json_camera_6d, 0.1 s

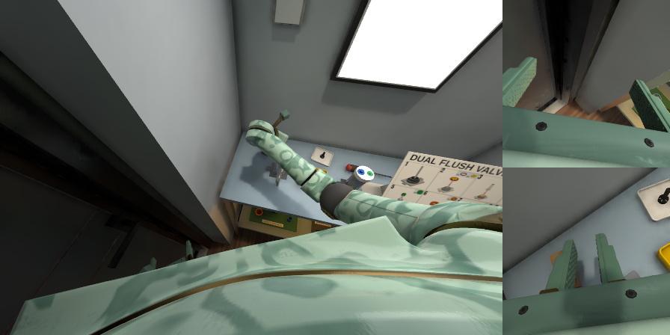R 127 -136 700, 49 -16 86, 78 52 -34, 24. L -275 297 578, -36 -26 90, 89 -38 25, 110. Base. Camera 671, 0 -54 -84
{"right": {"position": [0.127, -0.136, 0.700], "rotation": [0.394, -0.836, -0.381, 0.779, 0.524, -0.344], "gripper": 0.024}, "left": {"position": [-0.275, 0.297, 0.578], "rotation": [-0.273, -0.888, -0.369, 0.892, -0.377, 0.248], "gripper": 0.110}, "base": [0.000, 0.000, 0.000]}

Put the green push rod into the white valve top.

{"right": {"position": [0.091, -0.153, 0.731], "rotation": [0.362, -0.858, -0.363, 0.824, 0.477, -0.306], "gripper": 0.024}, "left": {"position": [-0.275, 0.297, 0.578], "rotation": [-0.273, -0.888, -0.369, 0.892, -0.377, 0.248], "gripper": 0.110}, "base": [0.000, 0.000, 0.000]}
